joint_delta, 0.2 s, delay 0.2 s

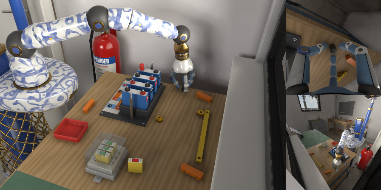R joints -17 66 13 45 -17 62 34, 688 238 23, 15 1 -99, 98 -10 15, 38, tips 0 -27 146, 23 13 147, -23 13 147. Torso joints 482. Base. Camera 823 -711 692, -26 75 -61, 94 33 0

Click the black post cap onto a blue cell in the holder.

R501501500503500496500493t500505500i495497500m504497500 B500500500
